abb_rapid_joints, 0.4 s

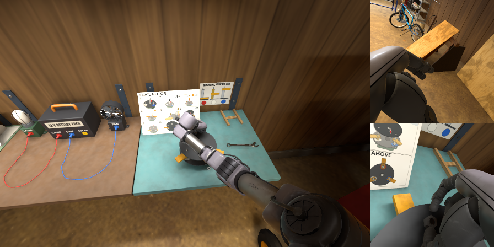R joints 28 31 57 -10 -85 84, 484 -653 126, 0 0 -100, -16 -99 0, 13, tips 15 27 108, 23 66 109, 5 44 70, -11 41 62, -27 37 57. L joints 46 6 103 -55 -106 98, 539 460 522, 71 41 -57, 50 -87 0, 96, tips 15 12 123, 26 -105 124, 5 -106 125, -16 -106 122, -40 -102 103. Torso joints 578. Base. Head -58 45. Camera 203 -69 854, 37 -60 -71, -85 -53 0
T_ROB_R: MoveAbsJ [28.3,31.0,57.1,-9.7,-85.2,84.5], vmax, fine, tool0;
T_ROB_R: g_MoveTo 12.8;
T_ROB_R: Set_thumb [15.2,27.1,108.4];
T_ROB_R: Set_index [22.6,65.9,109.1];
T_ROB_R: Set_middle [5.0,43.9,69.5];
T_ROB_R: Set_ring [-11.5,41.0,62.1];
T_ROB_R: Set_little [-27.1,37.4,56.9];
T_ROB_L: MoveAbsJ [45.7,6.1,103.4,-55.2,-106.0,98.5], vmax, fine, tool0;
T_ROB_L: g_MoveTo 96.0;
T_ROB_L: Set_thumb [15.0,12.0,123.1];
T_ROB_L: Set_index [25.9,-105.4,124.4];
T_ROB_L: Set_middle [5.0,-106.2,125.3];
T_ROB_L: Set_ring [-16.1,-106.4,121.7];
T_ROB_L: Set_little [-39.7,-102.0,103.2];
Set_torso [578.0];
Set_base [0.0,0.0,0.0];
Set_head [-58.2,44.9];

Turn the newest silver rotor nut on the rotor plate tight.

T_ROB_R: MoveAbsJ [9.8,43.6,75.9,18.3,-61.1,44.1], vmax, fine, tool0;
T_ROB_R: g_MoveTo 12.5;
T_ROB_R: Set_thumb [15.1,27.4,108.5];
T_ROB_R: Set_index [22.2,66.1,109.0];
T_ROB_R: Set_middle [5.0,43.7,73.3];
T_ROB_R: Set_ring [-11.5,39.9,65.4];
T_ROB_R: Set_little [-27.0,37.4,59.5];
T_ROB_L: MoveAbsJ [45.7,6.0,103.4,-55.3,-105.9,98.5], vmax, fine, tool0;
T_ROB_L: Set_thumb [15.0,11.9,123.1];
Set_base [-0.1,0.0,0.0];
